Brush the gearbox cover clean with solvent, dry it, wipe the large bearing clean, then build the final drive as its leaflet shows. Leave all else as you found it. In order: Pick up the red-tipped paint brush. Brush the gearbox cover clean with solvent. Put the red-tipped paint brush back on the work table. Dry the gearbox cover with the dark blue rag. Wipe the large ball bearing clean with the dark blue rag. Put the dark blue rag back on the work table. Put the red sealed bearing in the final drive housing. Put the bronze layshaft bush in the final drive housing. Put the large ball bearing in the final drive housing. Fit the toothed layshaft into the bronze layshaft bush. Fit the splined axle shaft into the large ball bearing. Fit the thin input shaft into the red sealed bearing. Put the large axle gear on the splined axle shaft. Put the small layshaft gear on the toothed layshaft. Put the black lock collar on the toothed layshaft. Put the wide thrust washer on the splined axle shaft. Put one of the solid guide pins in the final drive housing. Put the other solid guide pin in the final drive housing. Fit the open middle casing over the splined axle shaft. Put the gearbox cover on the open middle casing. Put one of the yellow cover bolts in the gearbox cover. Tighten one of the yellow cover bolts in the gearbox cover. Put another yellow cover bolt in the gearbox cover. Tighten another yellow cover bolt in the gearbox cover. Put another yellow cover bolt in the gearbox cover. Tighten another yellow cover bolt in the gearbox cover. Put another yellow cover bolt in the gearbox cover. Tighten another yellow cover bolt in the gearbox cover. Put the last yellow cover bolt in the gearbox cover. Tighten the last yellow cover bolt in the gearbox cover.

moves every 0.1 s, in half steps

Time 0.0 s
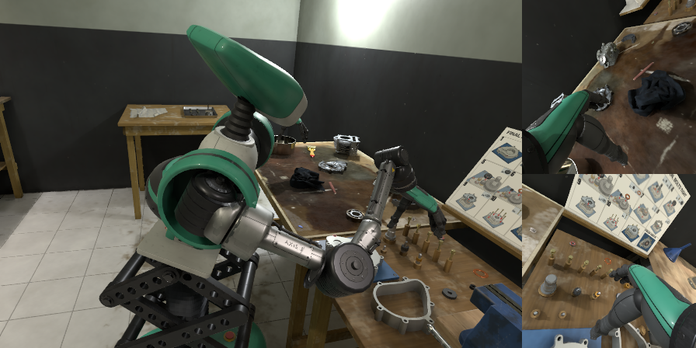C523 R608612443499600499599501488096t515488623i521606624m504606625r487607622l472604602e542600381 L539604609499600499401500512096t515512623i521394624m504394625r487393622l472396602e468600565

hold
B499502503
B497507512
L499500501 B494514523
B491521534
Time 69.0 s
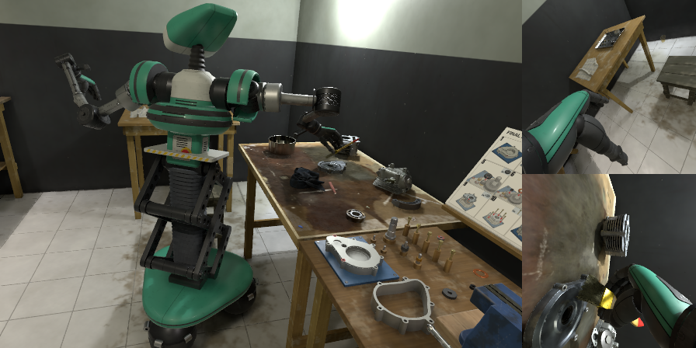C523 R596623633560567456560500580037t515520624i521571625m504572625r488566622l472567609e563550558 L287586672501600500473500404096t515512623i521394624m504394625r487393622l472396602e321589603

R477544502
R511544485
R541526468
R559508458
R565502452t503539486i500478494m500487496r500495498
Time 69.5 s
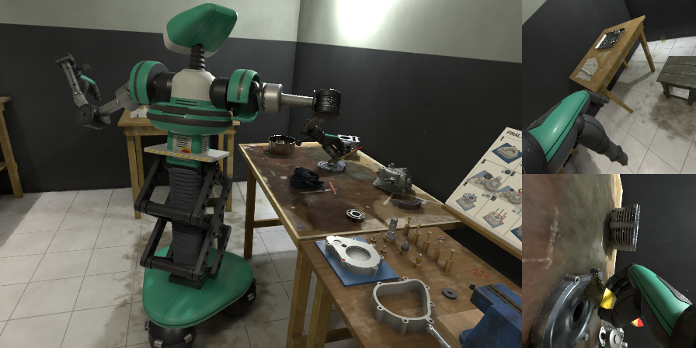C523 R604630626559567455560500580037t515520624i521571625m504572625r488566622l472567609e563552556 L287586672501600500473500404096t515512623i521394624m504394625r487393622l472396602e321589603

R563502451
R565500452
R563496453
R550476463e477532454
R528454474e482518465
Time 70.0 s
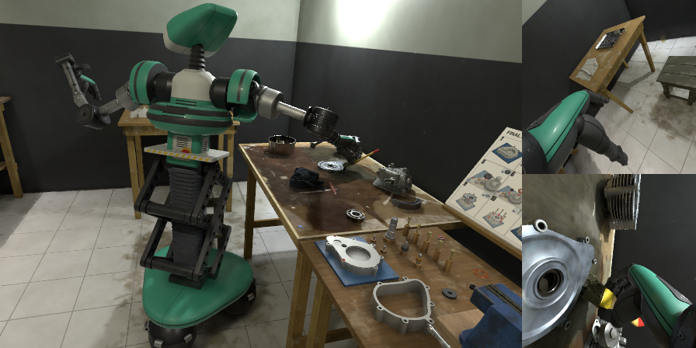C523 R618627615559567455560501580037t515520624i522571625m504572625r487565622l472567609e557565539 L287586672501600500473500404096t515512623i521394624m504394625r487393622l472396602e321589603

R485452498
R441464518
R411480532
R398494539
R393500543
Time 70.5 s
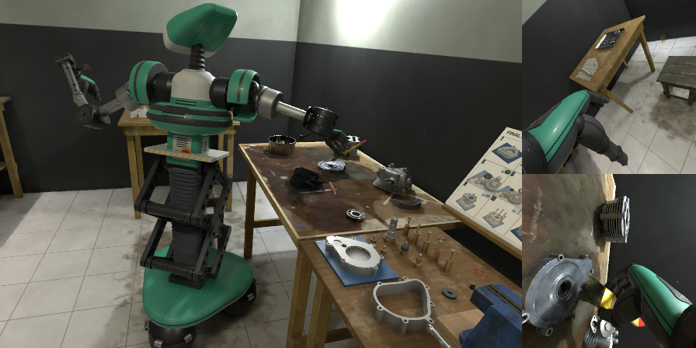C523 R600621621560567456560500580037t515520624i522571625m504572625r487565621l472567609e557565539 L287586672501600500473500404096t515512623i521394624m504394625r487393622l472396602e321589603

R398504539
R421522529
R453540513
R492544494
R524536478
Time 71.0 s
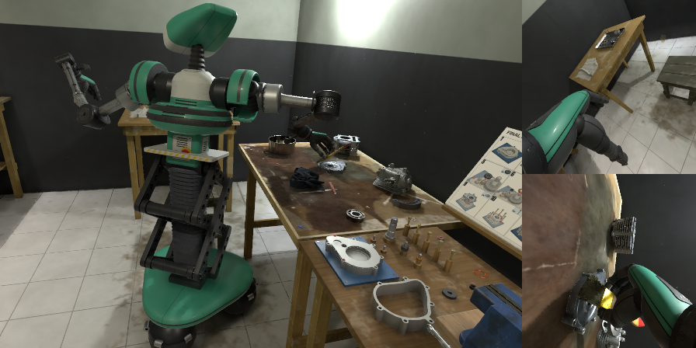C523 R587628625560566455560500580037t515520624i522571625m504572625r487565621l472567609e563553554 L287586672501600499473500404096t515512623i521394624m504394625r487393622l472396602e321589603

R547522465e484548441
R559508458e471562418
R565502449e464558419
R565500449e464544430
R566498451e467528443
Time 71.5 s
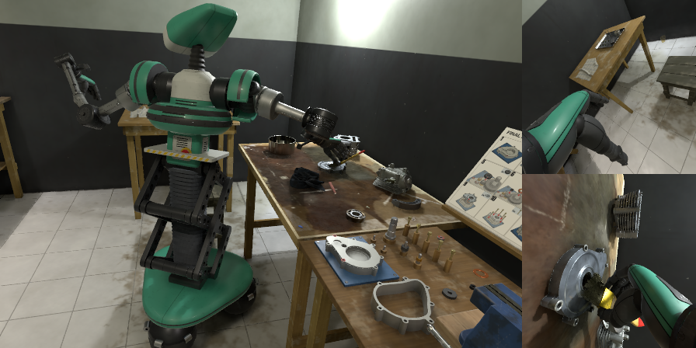C523 R603630613559567455560501580037t515520624i522571625m504572625r487565621l472567609e556566537 L287586672501600500473500404096t515512623i521394624m504394625r487393622l472396602e321589603

R565496452
R556484457
R541470468e469532466
R505458487
R464454508
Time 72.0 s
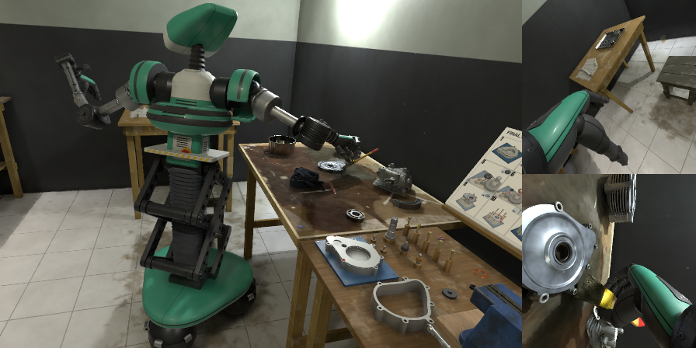C523 R611623606559567455560500580037t515520624i522571625m504572625r487565621l472567609e548573527 L287586672501600500473500404096t515512623i521394624m504394625r487393622l472396602e321588603

R428468528
R406488537e516494521
R396498540e527484532
R396504540e535478547
R406512537e540468559
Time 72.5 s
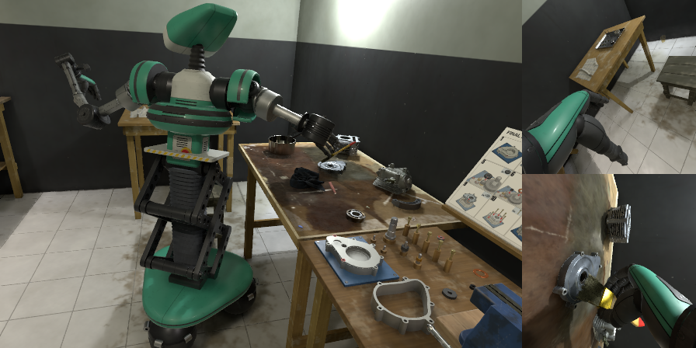C523 R587621615560567456560500580037t515520624i522571625m504572625r487565621l472567609e552570533 L287586672501600500473500404096t515512623i521394624m504394625r487393622l472396602e321589603

R427526526e538464560
R466540510e525472542
R503548492e507492510
R535534473e482518465
R554514459501500501500e462532434
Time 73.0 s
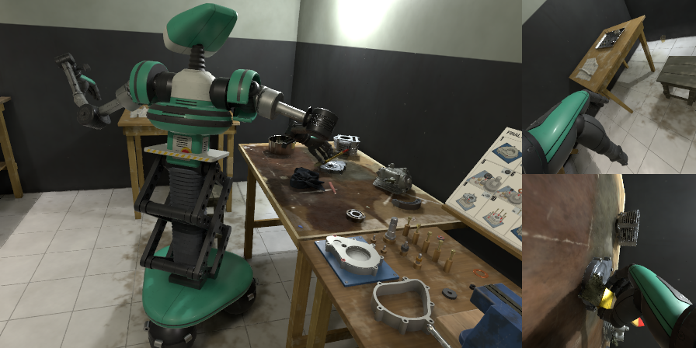C523 R585630614559567455560500580037t515520624i522571625m504572625r487565621l472567609e556567539 L287586672501600500473500404096t515512623i521394624m504394625r487393622l472396602e321589603

R565502449e454530428
R566498448e455524438
R566498451e453530445
R563496453e454532455
R556484457e455532462
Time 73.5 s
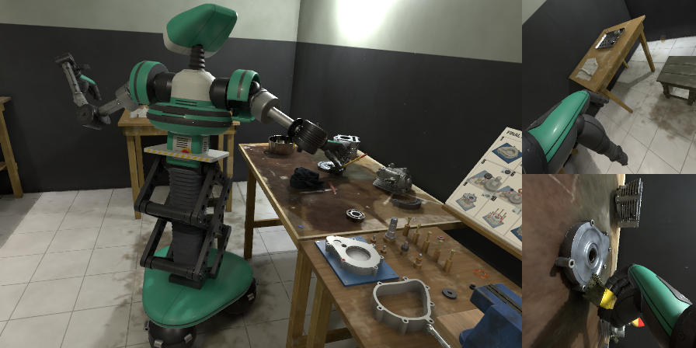C523 R601629601559567455560500580037t515520624i522571625m504572625r487565621l472567609e544575523 L287586672501600500473500404096t515512623i521394624m504394625r487393622l472396602e321589603

R544470465e466522474
R527460479
R512454492500500497500
R501468499
R500488500
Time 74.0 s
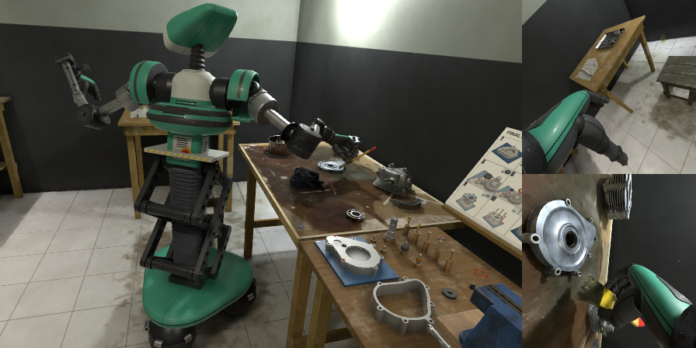C523 R606621597560567456560500580037t515520624i522571625m504572625r487565621l472567609e539577518 L287586672501600500473500404096t515512623i521394624m504394625r487393622l472396602e321589603

hold
hold
R485478516
R467456535500498500500
R449438557500496500500
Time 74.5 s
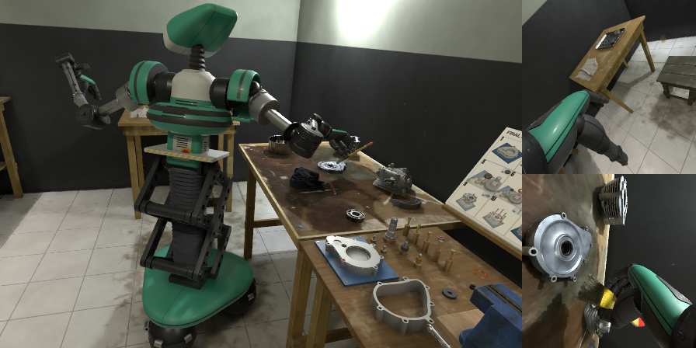C523 R602615602560567456559500581037t515520624i522571625m504572625r487565621l472567609e541577520 L287586672501600500473500404096t515512623i521394624m504394625r487393622l472396602e321589603

R436434572500496500500e550478549
R424448586499494501500e563466567
R418472594499490501500e568452584
R413488598500488500500i498477493r502495498e570430601
R413496598500488500500e568396622
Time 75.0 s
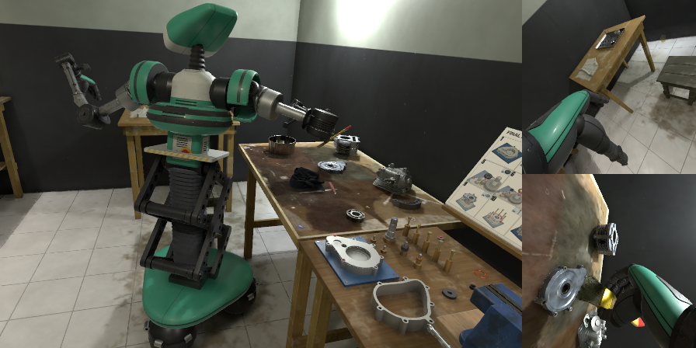C523 R581606626564567461553500585037t515520624i521571625m504572625r488565621l472567609e556566539 L287586672501600500473500404096t515512623i521394624m504394625r487393622l472396602e321589603

R415498594499490501500
R416498592499490501500
R416498592500488500500
R412500596501488501500
R412500599500488503500r500496499
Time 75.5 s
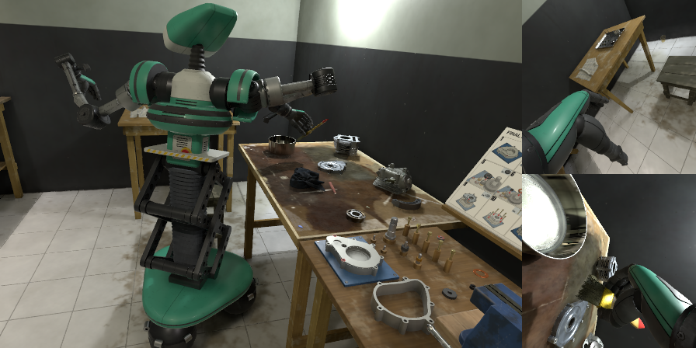C523 R559606651567566467544500590037t516520625i520571625m504572625r488566621l472567609e561535579 L287586672501600500473500404096t515512623i521394624m504394625r487393622l472396602e321589603

R412504599500488503500
R418526591501488501500e449498619
R427554580501490501500
R445580561
R461594543
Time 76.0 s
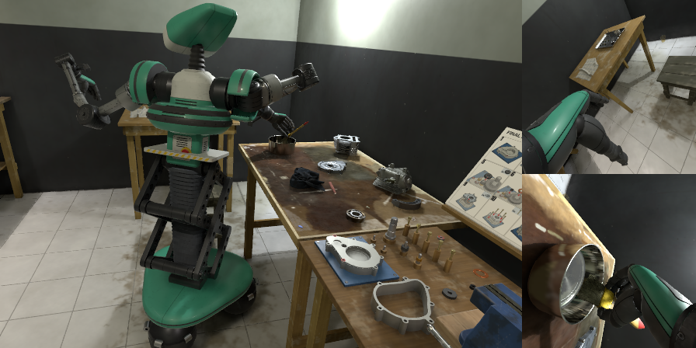C523 R541619672569567471538501592037t515520625i520571625m504572625r488566621l472567609e548535610 L287586672501600500473500404096t515512623i521394624m504394625r487393622l472396602e321588603

R476582527
R489556515
R498526507
R500510500501498501500
R501500499
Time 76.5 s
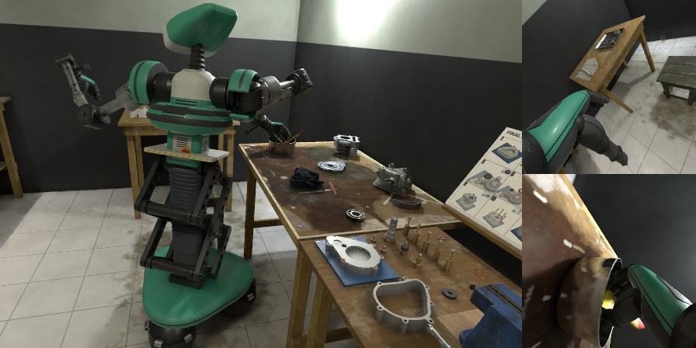C523 R538629675569567472537500593037t515520625i520571625m504572625r488566621l472567609e542542618 L287586672501600500473500404096t515512623i521394624m504394625r487393622l472396602e321588603

hold
hold
hold
R497474503
R497448503
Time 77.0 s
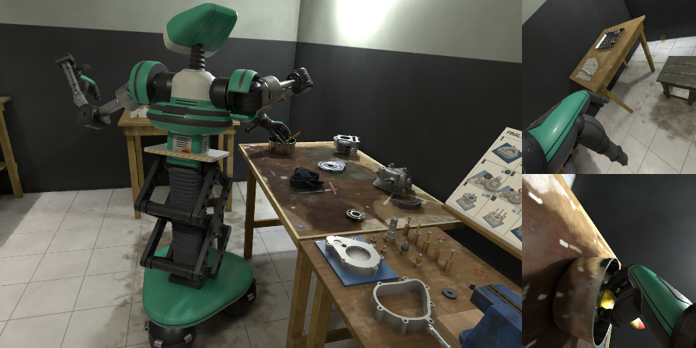C523 R538626676569567473537500593037t515520625i520571625m504572625r488566621l472567609e543541617 L287586672501600500473500404096t515512623i521394624m504394625r487393622l472396602e321588603

R499428501
R503422494t501539486
R517426474499502499500
R536436451499504499500
R556456425500510500500
